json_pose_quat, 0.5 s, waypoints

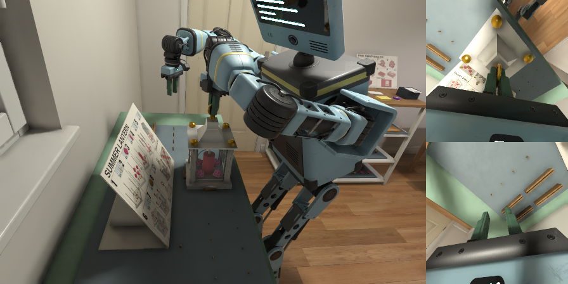R 478 -365 1092, 0 0 -100, 68 73 0, 33. L 398 3 1154, 0 0 -100, -35 94 0, 6. Base. Camera 668 771 1514, -30 -81 -51, -95 30 8
{"right": {"position": [0.478, -0.365, 1.092], "rotation": [0.002, 0.368, 0.930, 0.001], "gripper": 0.033}, "left": {"position": [0.398, 0.003, 1.154], "rotation": [0.001, -0.178, 0.984, -0.002], "gripper": 0.006}, "base": [0.000, 0.000, 0.000]}

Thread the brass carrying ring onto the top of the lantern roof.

{"left": {"position": [0.397, 0.002, 1.154], "rotation": [0.009, 0.134, 0.991, 0.001], "gripper": 0.000}}
